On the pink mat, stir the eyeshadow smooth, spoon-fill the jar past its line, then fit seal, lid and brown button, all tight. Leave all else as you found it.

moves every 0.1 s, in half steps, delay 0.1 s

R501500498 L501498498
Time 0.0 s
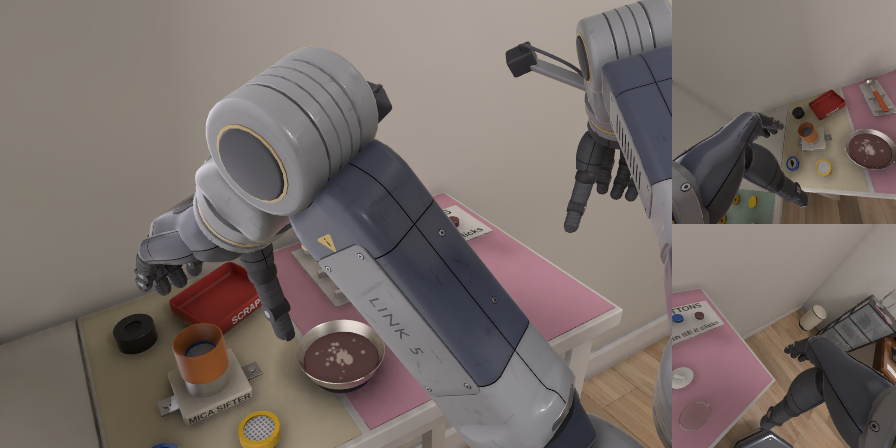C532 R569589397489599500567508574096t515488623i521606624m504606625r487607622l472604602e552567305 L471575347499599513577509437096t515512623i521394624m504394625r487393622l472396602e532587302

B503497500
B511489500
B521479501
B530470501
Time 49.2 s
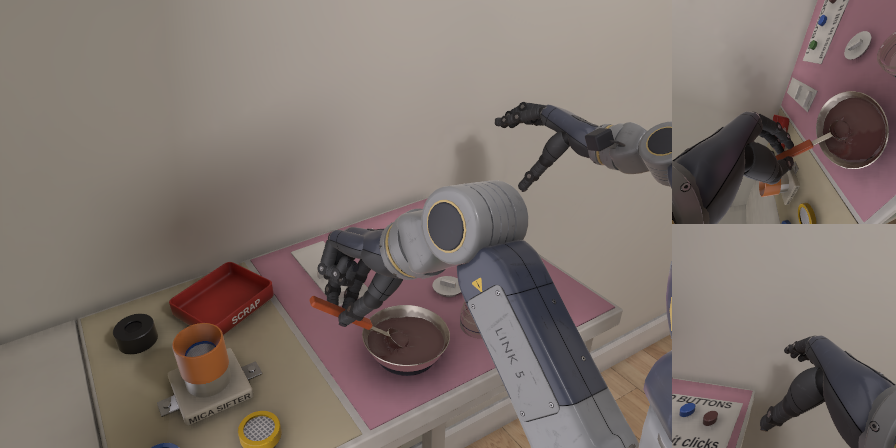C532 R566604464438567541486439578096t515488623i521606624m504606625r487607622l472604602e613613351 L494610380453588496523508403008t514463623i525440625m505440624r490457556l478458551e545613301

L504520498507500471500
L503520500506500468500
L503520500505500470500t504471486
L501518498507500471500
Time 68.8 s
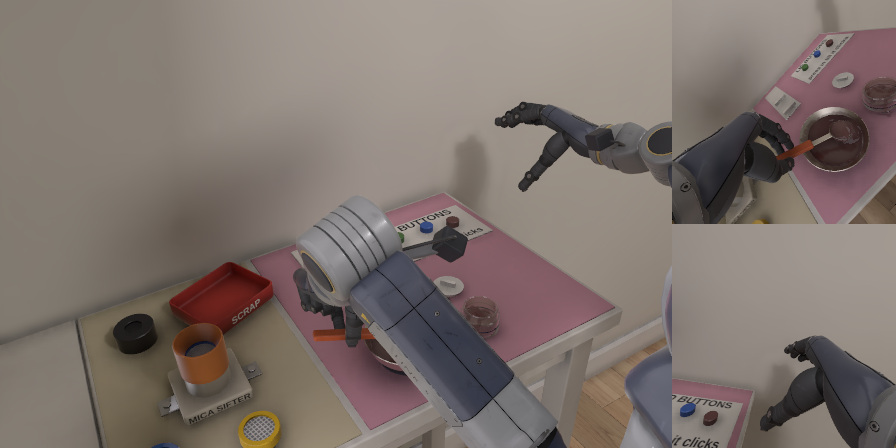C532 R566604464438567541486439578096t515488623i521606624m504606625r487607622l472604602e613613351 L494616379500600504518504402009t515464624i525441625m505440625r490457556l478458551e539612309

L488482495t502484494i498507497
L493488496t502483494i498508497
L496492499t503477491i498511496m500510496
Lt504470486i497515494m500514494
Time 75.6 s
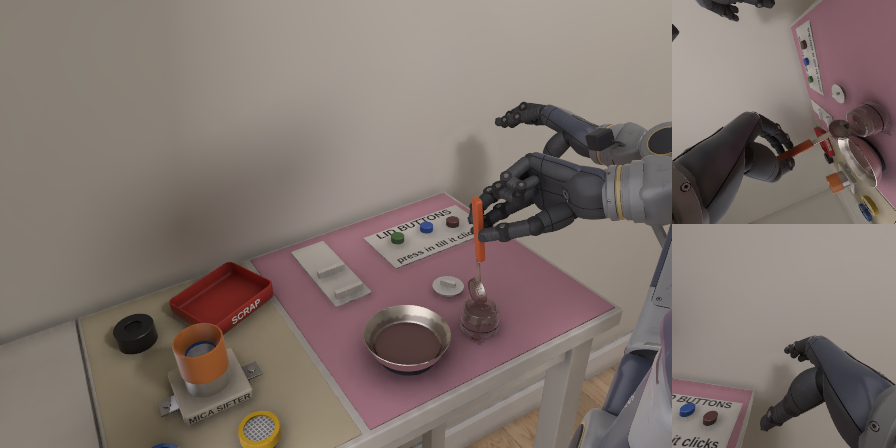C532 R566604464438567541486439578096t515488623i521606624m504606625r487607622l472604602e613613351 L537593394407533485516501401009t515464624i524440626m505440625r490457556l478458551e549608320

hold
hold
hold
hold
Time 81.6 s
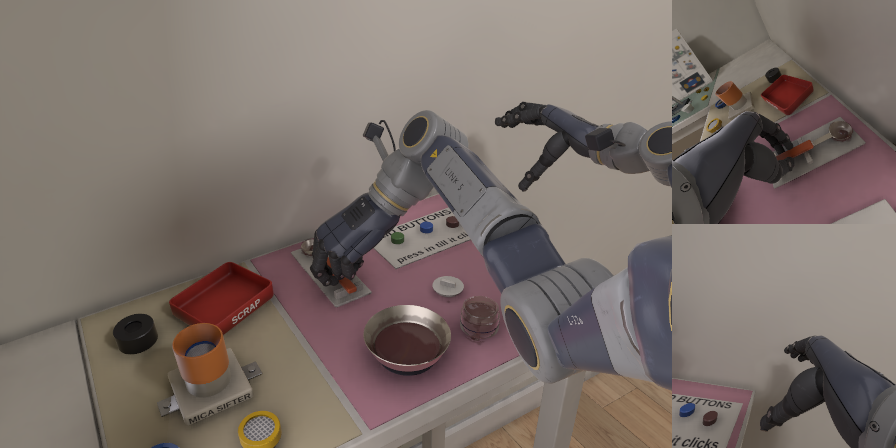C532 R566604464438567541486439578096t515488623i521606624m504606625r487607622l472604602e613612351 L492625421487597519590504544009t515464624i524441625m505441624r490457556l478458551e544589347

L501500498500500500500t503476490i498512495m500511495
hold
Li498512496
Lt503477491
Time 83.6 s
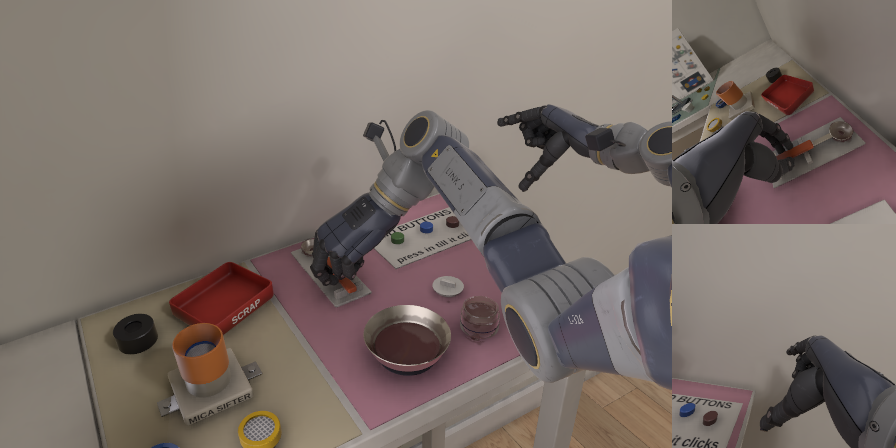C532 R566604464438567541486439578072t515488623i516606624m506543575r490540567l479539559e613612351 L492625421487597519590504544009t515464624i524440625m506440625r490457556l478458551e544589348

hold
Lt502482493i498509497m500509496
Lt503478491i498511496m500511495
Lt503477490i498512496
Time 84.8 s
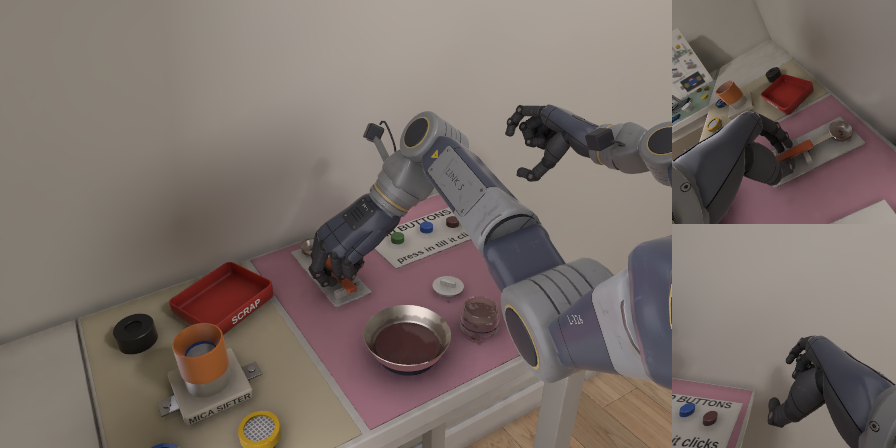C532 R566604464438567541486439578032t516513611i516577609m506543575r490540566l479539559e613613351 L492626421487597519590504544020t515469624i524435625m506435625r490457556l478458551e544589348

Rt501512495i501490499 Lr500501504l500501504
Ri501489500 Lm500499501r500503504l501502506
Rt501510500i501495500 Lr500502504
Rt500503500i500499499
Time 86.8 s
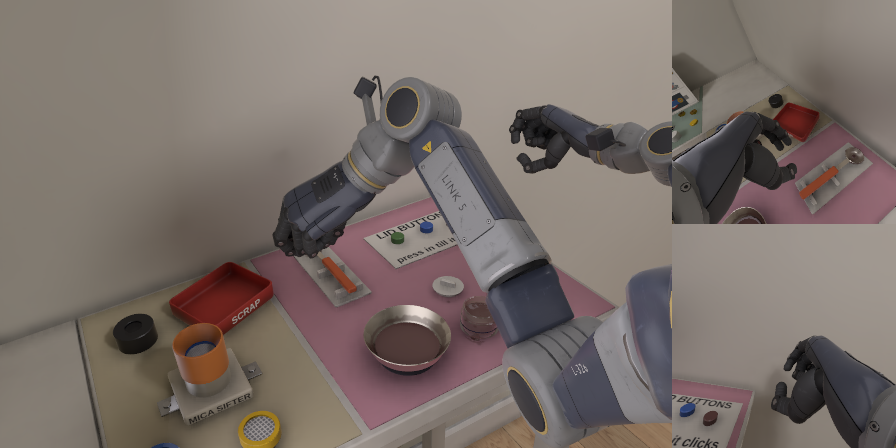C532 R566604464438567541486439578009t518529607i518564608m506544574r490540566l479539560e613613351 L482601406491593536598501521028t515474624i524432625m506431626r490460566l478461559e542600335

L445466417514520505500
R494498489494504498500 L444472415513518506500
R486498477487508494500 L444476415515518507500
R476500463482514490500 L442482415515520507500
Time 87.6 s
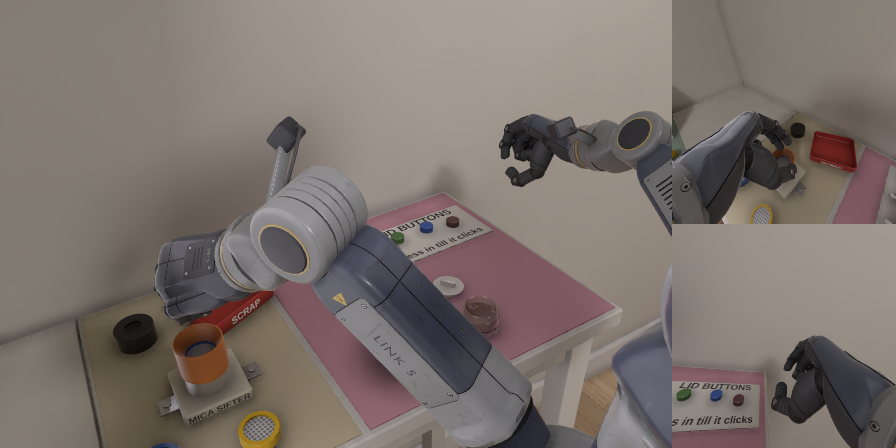C532 R557606450453582534498460592009t518529607i518564608m506544574r490540566l479539560e582595334 L456592369496581559599511491028t515474624i524432625m506431626r490460566l478461559e535610315

R463516439475526483500 L470496450513518509500
R463518439476524485500e426352438 L484496473509510508500
R468520443481522486500e449358455
R471518451483522486500e457354476 L503498500
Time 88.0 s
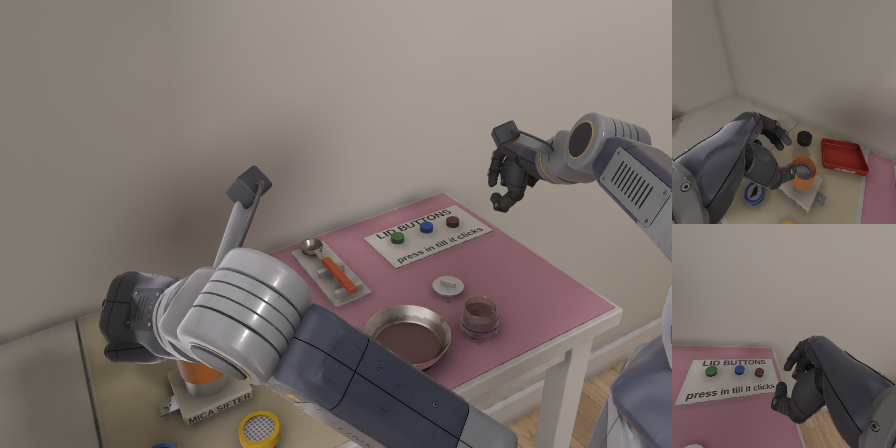C532 R549611435470592526514477596009t518529607i518564608m506544574r490540566l479539560e566564320 L451591362498577564597517483028t515474624i524432625m506431626r490460566l478461559e534611312

R475514459488516487500e464362498
R476512466491512489500e479400506
R479512469489512491500e498468499
R479516466489516491500e516526482
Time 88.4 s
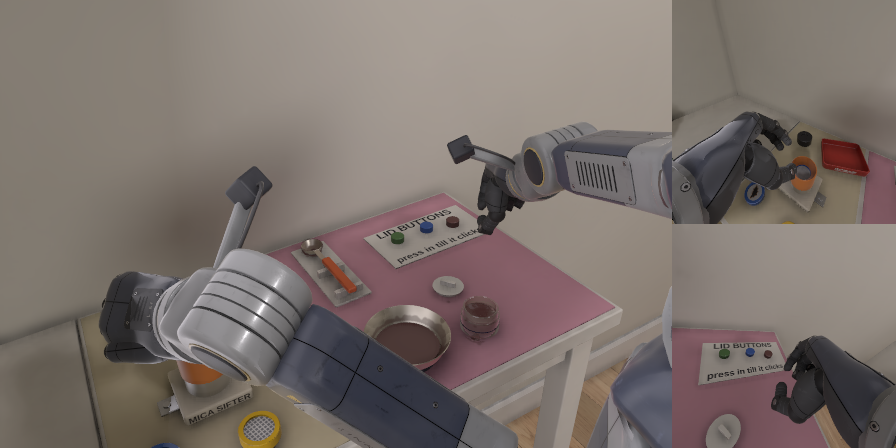C532 R544613428479595521521483596009t518529607i518564608m506544574r490540566l479539560e562544318 L451591362498577564597517483028t515474624i524432625m506431626r490460566l478461559e534610312

R476524458488522487500
R471528454486528483500
R471530454486530480500
R476530461487528481500
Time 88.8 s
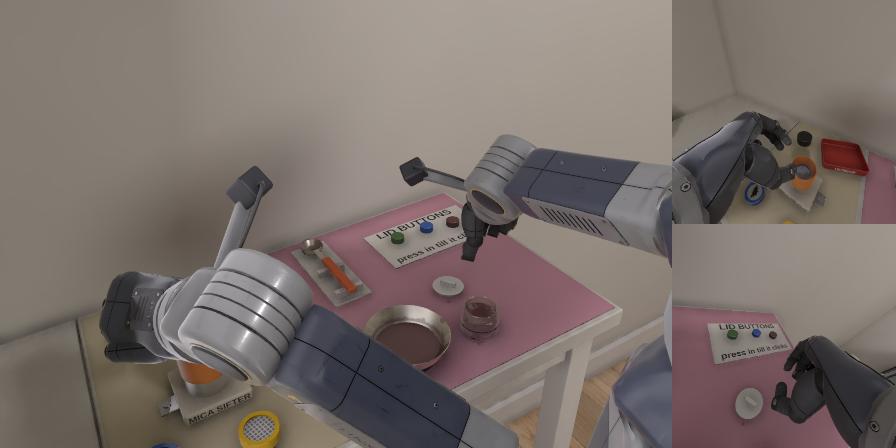C532 R538619418495599515538488592009t518529607i518564608m506544574r490540566l479539560e565555316 L452591362498577564597517483028t515474624i524432625m506431626r490460566l478461559e534610312

R482526471490524484500
R489518482494516489500e483502525
R497508492495508496500
hold
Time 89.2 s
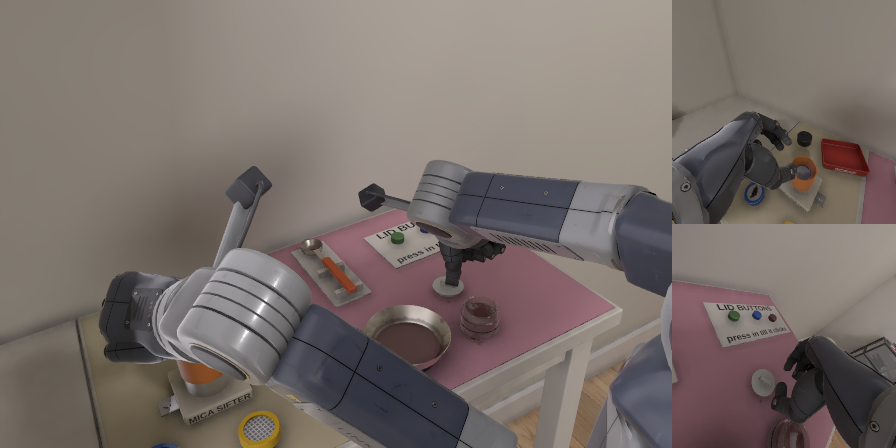C532 R535624413505599510549489587009t518529607i518564608m506544574r490540566l479539560e563556321 L451591362498577564597517483028t515474624i524432625m506431626r490460566l478461559e534610312

hold
hold
hold
hold
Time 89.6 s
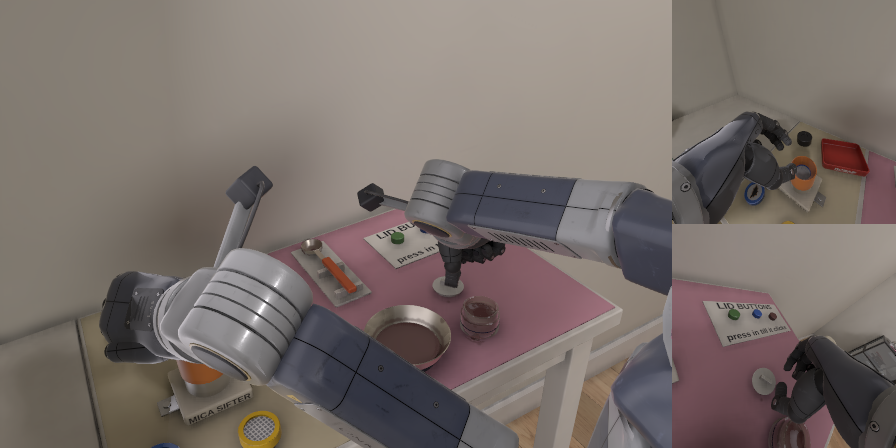C532 R535624413505599509549489587009t518529607i518564608m506544574r490540566l479539560e562556321 L452591362498577564597517483028t515474624i524432625m506431626r490460566l478461559e534610312

R504500501 L506498502
hold
R504500501
hold
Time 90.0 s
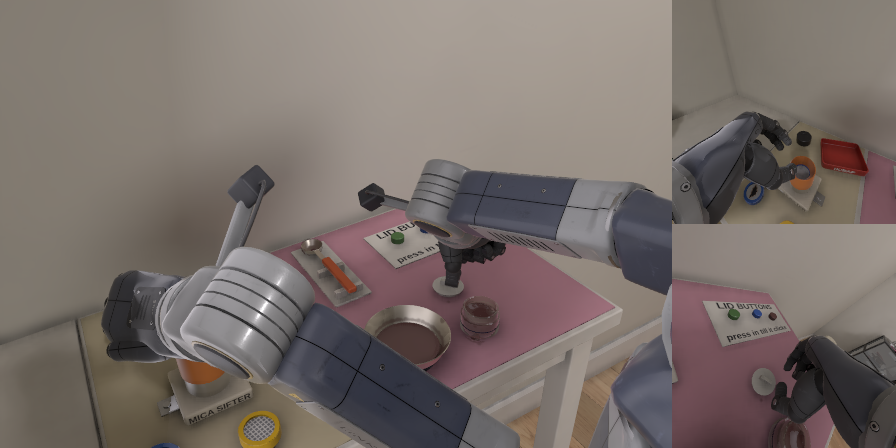C532 R535624413505599509549490587009t518529607i518564608m506544574r490540566l479539560e562556321 L452591363498577564597517483028t515474624i524432625m506431626r490460566l478461559e534610312

hold
R495516503500502500500
R486532507
R488532508500502500500
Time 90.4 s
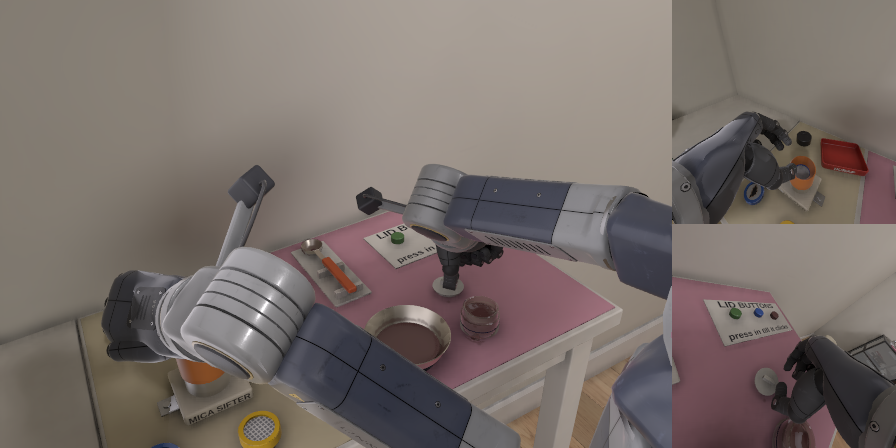C532 R534627414505599509549489586009t518529607i518564608m506544574r490540566l479539560e562559323 L452591363498577564597517483028t515474624i524432625m506431626r490460566l478461559e534610312

R493524505500502500500
R499512502
hold
hold
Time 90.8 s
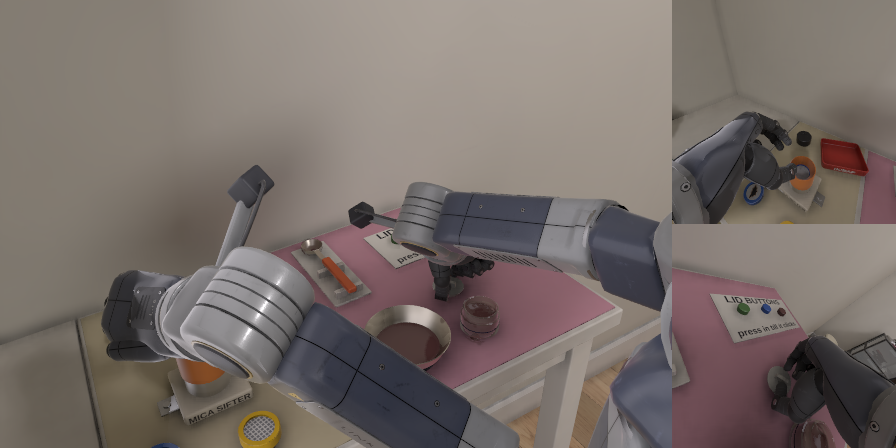C532 R532631415506599509550489586009t518529607i518564608m506544574r490540566l479539560e561561325 L452591363498577564597517483028t515474624i524432625m506431626r490460566l478461559e534610312

hold
R503500500t500503500i500497500
Rt500505499i501495500
Ri501495500
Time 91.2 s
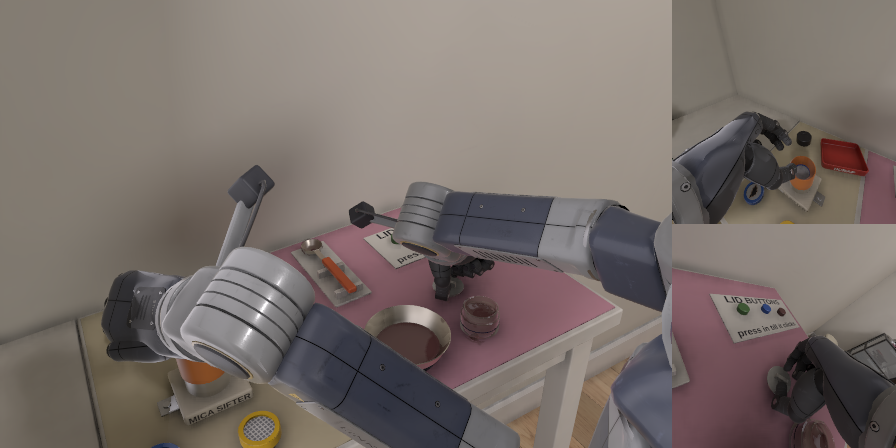C532 R532631415506599509550489586006t518532607i518562608m506544574r490540566l479539560e561561325 L452591363498577564597517483028t515474624i524432625m506431626r490460566l478461559e534610312

Rt500503500i501495500
Ri501495500
Rt500502500i500495500
Rt500502500i500495500
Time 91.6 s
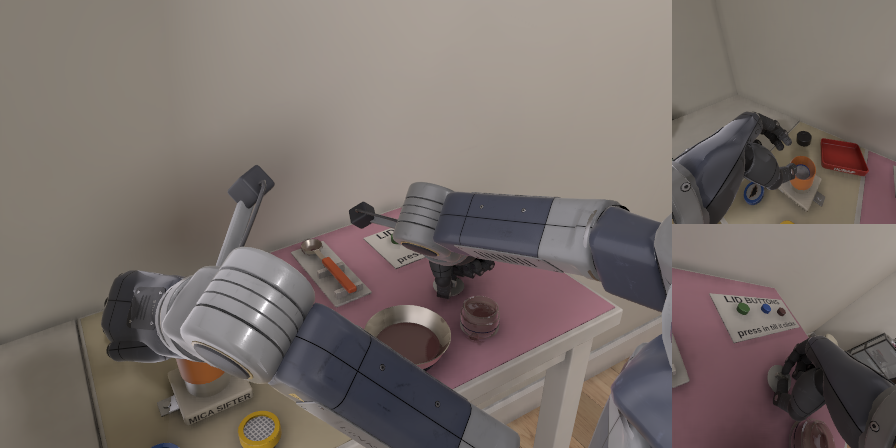C532 R532631415506599509550489586000t518535607i519556608m506544574r490540566l479539560e561561325 L452591363498577564597517483028t515474624i524432625m506431626r490460566l478461559e534610312

Rt500503500i500495500
Rt500499499i500499499
Rt500501498i501498498m500500498r500500498l500500499
Rt501503497i501497497m500500497r500500497l501500497
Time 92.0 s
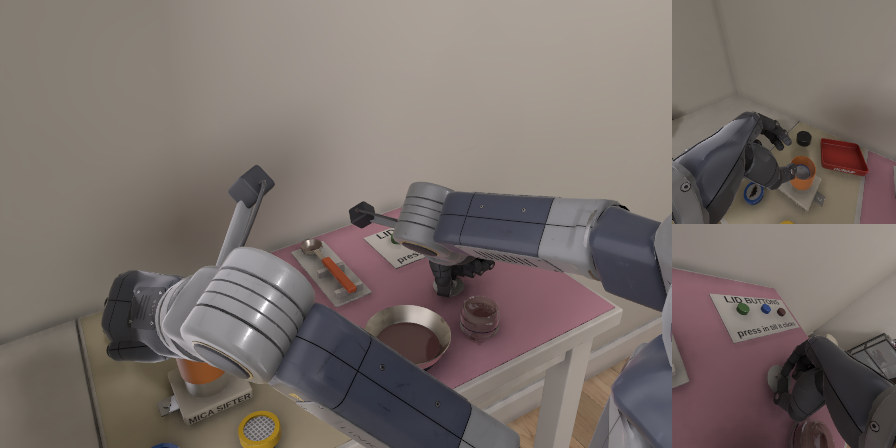C532 R532631415506599509550489586000t518535606i519553608m506544573r490540565l479539559e561561325 L452591363498577564597517483028t515474624i524432625m506431626r490460566l478461559e534610312

Ri501496498m500500497e503514503
Rt500503499m500500497r500500497l501500497e514540502
R503498500m500500497r500500497e522556506
Rm500500497r500500497l500500498e523560510
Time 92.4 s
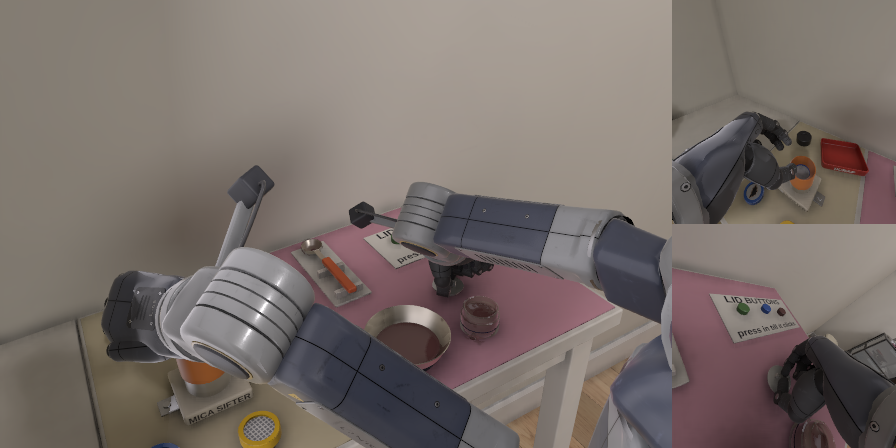C532 R533631415506599509550489586000t518536606i519553608m506544570r490540562l479539556e564568325 L452591363498577564597517483028t515474624i524432625m506431626r490460566l478461559e534610312

Rt500504499m500500497r500500497l500500498e524558515
Re524556518
R502498501t501504499m500500497r500501498l500501498e524554524
Re523552528
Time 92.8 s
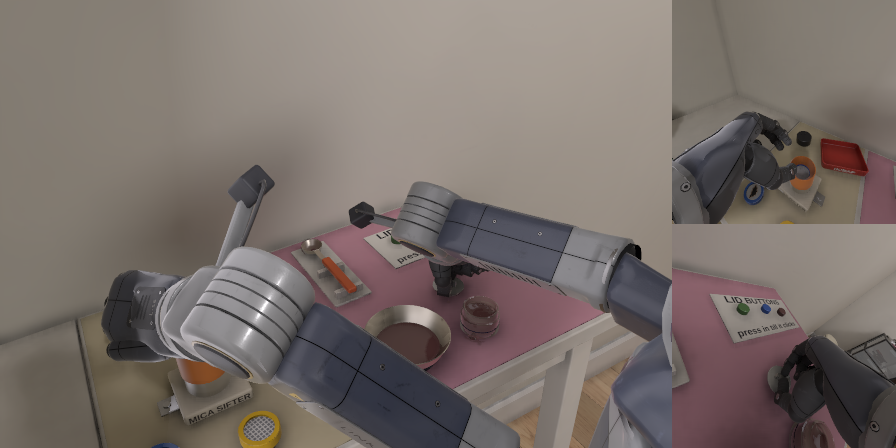C532 R532631415506599509550489586000t517536606i519553608m506544567r490540559l479540554e570581328 L452591363498577564597517483028t515474624i524432625m506431626r490460566l478461559e534610312

Re523548531
Ri500496498m500501499r499501499l500501499e524544534
Re522542535
Re521538537
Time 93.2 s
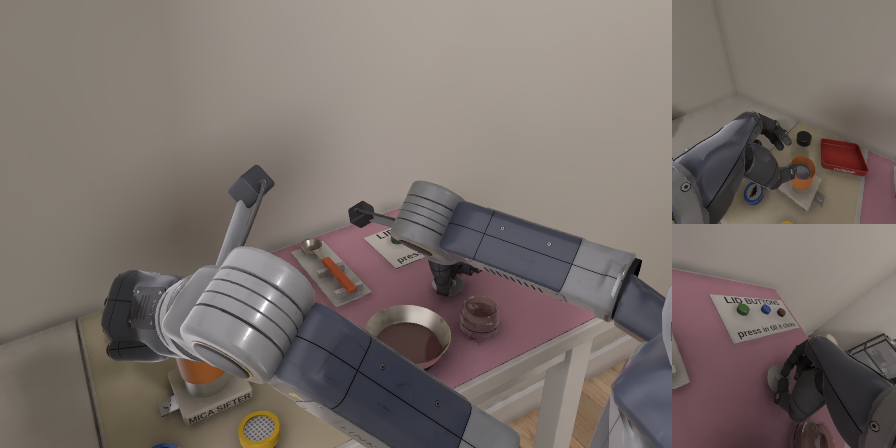C532 R532631415506599509550489586000t518536606i519553608m506545565r490541558l478541552e576591335 L452592363498577564597517483028t515474624i524432625m506431626r490460566l478461559e534610312

Rr500502499e521534540
Re520530541
Re517528541
R503492500e509516529
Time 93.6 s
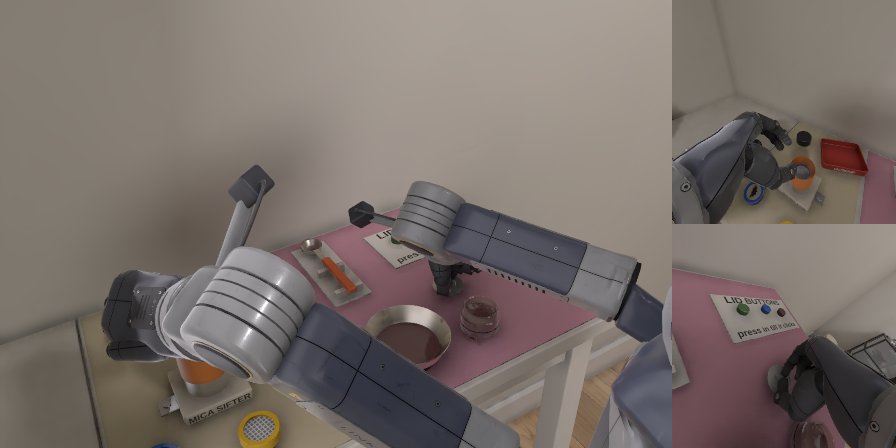C532 R533631415506599509550489586000t518536606i519553608m506545565r490543557l478541552e581598344 L452592363498577564597517483028t515474624i524432625m506431626r490460566l478461559e534610312

R503484500e499504513
R503474497499492502500
R504462495499482502500
R506458490500472500500
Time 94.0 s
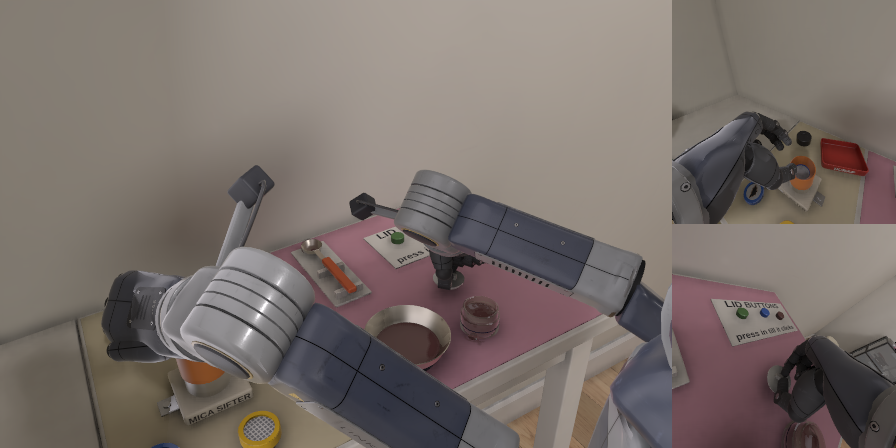C532 R533625414505599509544490589000t518536606i519553608m506545565r490543557l478541552e582600345 L452591363498577564597517483028t515474624i524432625m506431626r490460566l478461559e534611312

R510464482500466500500
R515472476500466500500
R516476472500466500500
R516480469500464500500
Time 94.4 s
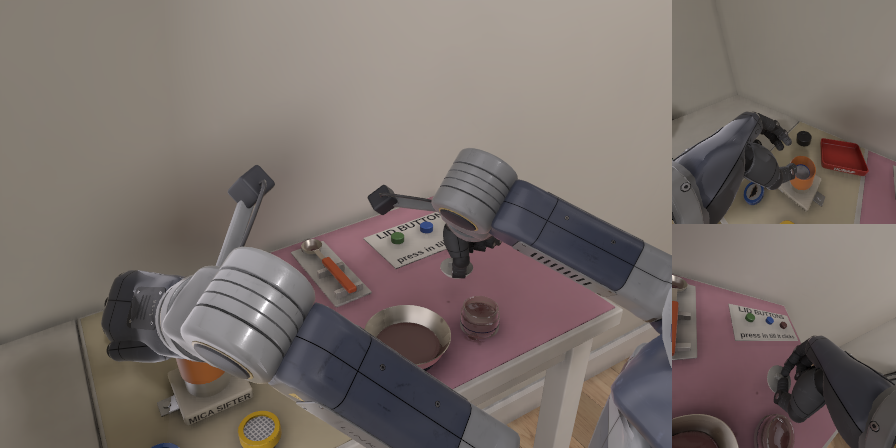C532 R535619409502599510520490598000t518536606i519553608m506545565r490543557l478541552e591604344 L452591363498577564597517483028t515474624i524432625m506431626r490460566l478461559e534611312

R519486466500464500500
R520492465500466500500
R519496463500466500500
R516500466500466500500
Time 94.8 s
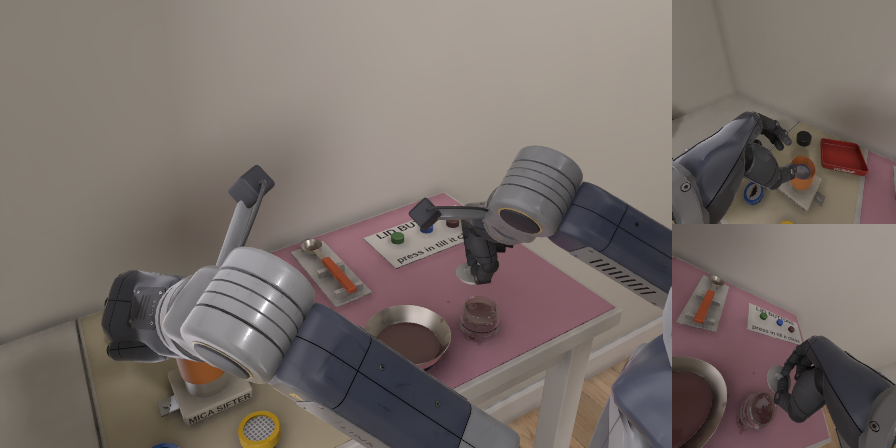C532 R539617402500599510492490599000t518536606i519553608m506545565r490543557l478541552e603610346 L452591363498577564597517483028t515474624i524432625m506431626r490460566l478461559e534611312

R515504471500466500500
R514506478500470500500
R510506485500476500500
R505504491500484500500
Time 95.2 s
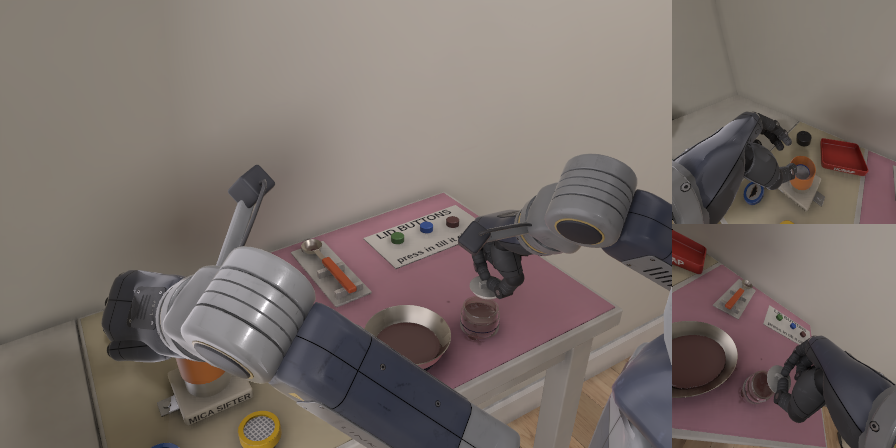C532 R541618397497599510470489595000t518536606i519553608m506545565r490543557l478541552e614613351 L452591363498577564597517483028t515474624i524432625m506431626r490460566l478461559e534610312

R504502495
hold
hold
R494506498
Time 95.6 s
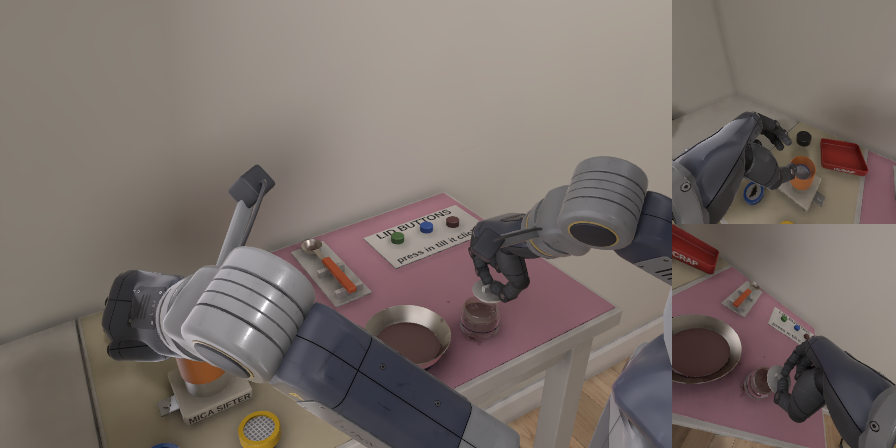C532 R541618396497599510467489594000t518536606i519553608m506545565r490543557l478541552e616613352 L452591363498577564597517483028t515474624i524432625m506431626r490460566l478461559e534610312

R488512495
R488514495
R491514498
R497512497
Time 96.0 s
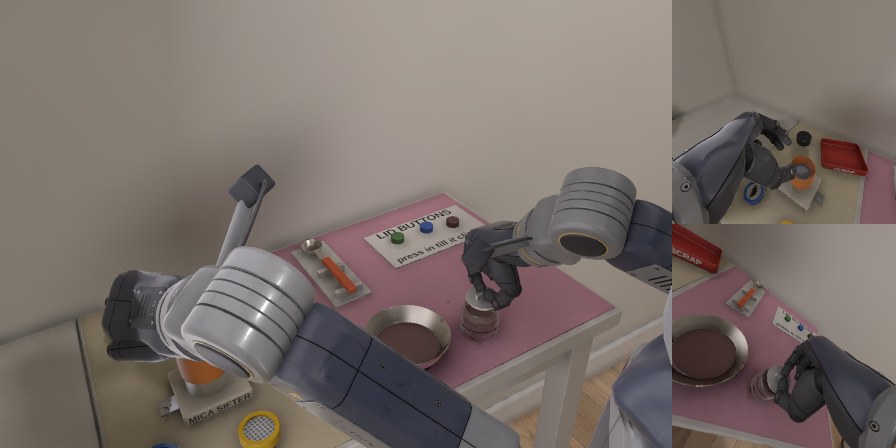C532 R538621395497599510467489594000t518536606i519553608m506545565r490543557l478541552e615613351 L452591363498577564597517483028t515474624i524432625m506431626r490460566l478461559e534611312

R501512498
R501510498
R501508498
R501506498
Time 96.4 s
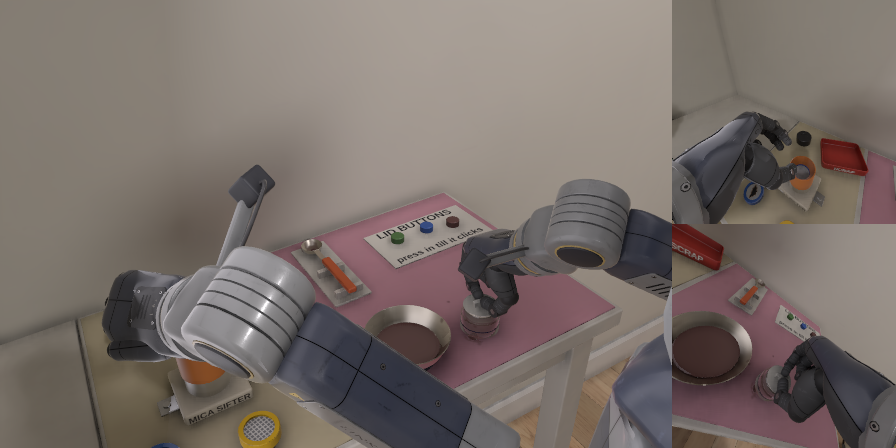C532 R538624395497599510467489594000t518536606i519553608m506545565r490543557l478541552e617613352 L452591363498577564597517483028t515474624i524432625m506431626r490460566l478461559e534611312

R503504500
R503500500
R503496500
hold
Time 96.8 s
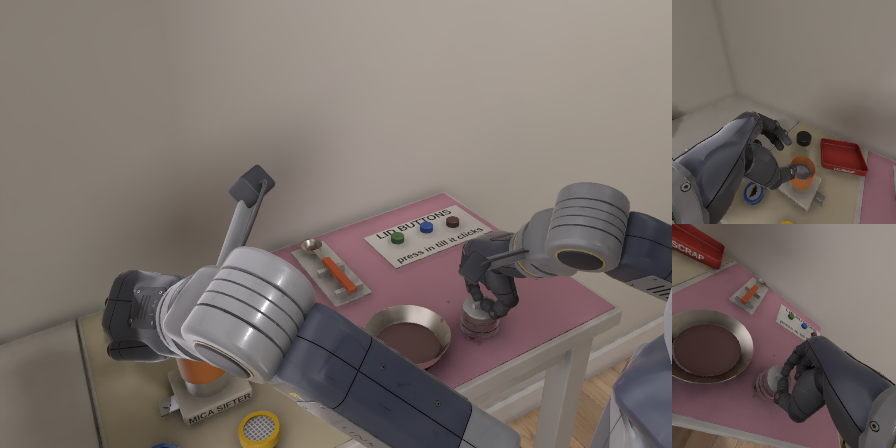C532 R538624395497599510467489594000t518536606i519553608m506545565r490543557l478541552e617613352 L452591363498577564597517483028t515474624i524432625m506431626r490460566l478461559e534611312

hold
hold
Rt500502499i500498499 L492498512493504502500t500509500i500491500m500492500
Rt500500499i500499500 L480500525485506505500t500517500i500483500m500483500
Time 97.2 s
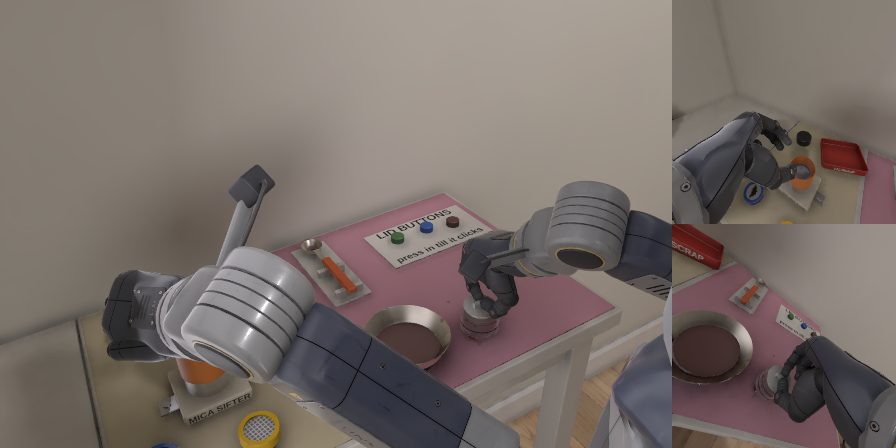C532 R538624395497599510467489594000t518536606i519553608m506545565r490543557l478541552e617613352 L451591364498578562597517482031t515476624i524430625m506430626r490460566l478461559e533610313

Rt500498500i500502500 L469506542478508507500t500522500i500479500m500479500
Rt500497500i500503500 L461512554473512506500e460470552
Rt500496501i499504500 L454518558471512506500e458464554
R501496498t500492502i499510500m500500502r500500502l500500502 L453522563471512506500
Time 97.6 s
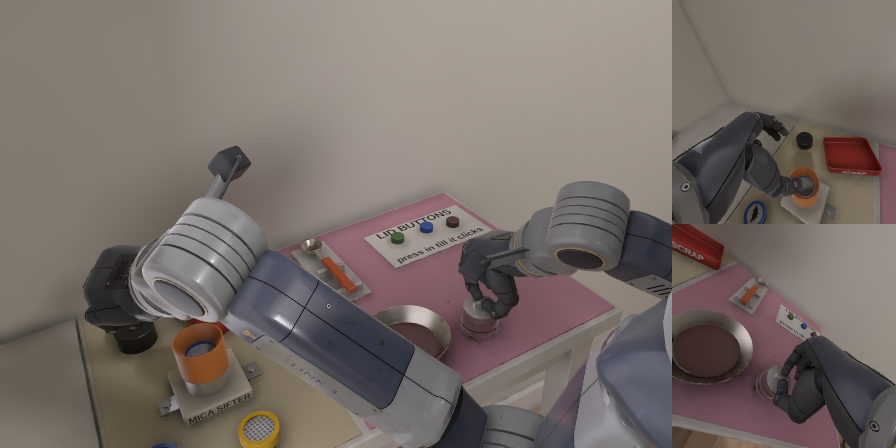C532 R538624395497599510467489594002t518533606i519556608m506545565r490543557l478541552e617613352 L442595374499589546594516470073t515497624i524410625m506409626r490460566l478461559e524604324

R501484498t499489501i498514499m500499505r500498503l500499504 L452528561471512506500
R504468501499500502500t500493500m500500506r500499503 L452536561471514506500
R509444508498502511500t499498499m500500506r500497504l500500503e480494483 L452542561472514505500
R515424519500506521500m500500505r500498504l501499503 L453546560472512505500
